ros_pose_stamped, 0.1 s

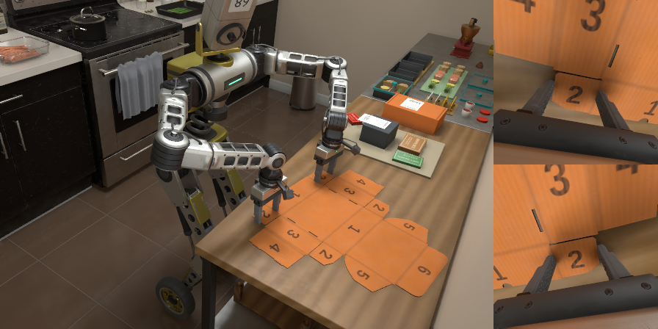R 403 -217 865, 0 4 -100, -17 -99 -4, 71. L 454 83 866, -1 -4 -100, -17 -99 4, 71. Base. Camera 844 -1085 1684, -43 71 -56, 83 56 7
right_pose: {position: {x: 0.4031, y: -0.2169, z: 0.8649}, orientation: {x: -0.996, y: 0.084, z: 0.000, w: 0.020}}
right_gripper: {position: 0.0706}
left_pose: {position: {x: 0.4539, y: 0.0834, z: 0.8657}, orientation: {x: 0.996, y: -0.083, z: -0.002, w: 0.022}}
left_gripper: {position: 0.0705}
base: {forward: 0.0000, left: 0.0000, turn_left: 0.000}

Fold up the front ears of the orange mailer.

right_pose: {position: {x: 0.3962, y: -0.2090, z: 0.8709}, orientation: {x: -0.997, y: 0.075, z: 0.000, w: 0.024}}
right_gripper: {position: 0.0700}
left_pose: {position: {x: 0.4415, y: 0.0883, z: 0.8717}, orientation: {x: 0.997, y: -0.074, z: -0.002, w: 0.027}}
left_gripper: {position: 0.0700}
